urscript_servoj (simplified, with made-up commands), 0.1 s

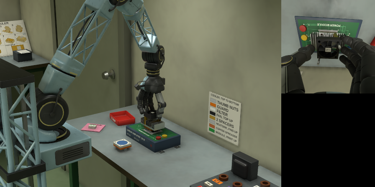R joints 11 29 26 113 -19 41 -60, 644 102 147, 0 0 -100, 6 100 0, 70, tips 0 -48 176, 30 45 178, 0 45 178, -30 46 178. Torso joints 547. Camera -611 -1433 896, 58 75 -32, 79 -61 0
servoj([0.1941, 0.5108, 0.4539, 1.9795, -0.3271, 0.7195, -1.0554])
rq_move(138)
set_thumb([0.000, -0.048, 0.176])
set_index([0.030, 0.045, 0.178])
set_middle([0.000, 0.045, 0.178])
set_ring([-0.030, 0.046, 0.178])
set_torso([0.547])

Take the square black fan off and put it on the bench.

servoj([0.1915, 0.5131, 0.4521, 1.9815, -0.3300, 0.7141, -1.0528])
rq_move(168)
set_thumb([0.000, -0.039, 0.176])
set_index([0.030, 0.039, 0.178])
set_middle([0.000, 0.037, 0.178])
set_ring([-0.030, 0.038, 0.178])
